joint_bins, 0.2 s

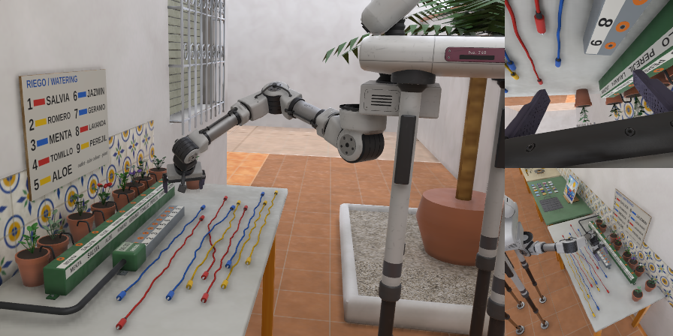R joints 34 109 -115 98 68 -87 -59, 832 -51 123, 34 -60 -72, 83 55 -6, 110. Torso joints 654. Base. Camera 89 1435 592, 31 -92 -23, -95 -32 2

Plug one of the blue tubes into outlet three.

125 125 122 118 138 118 151 255 128 128 128 128
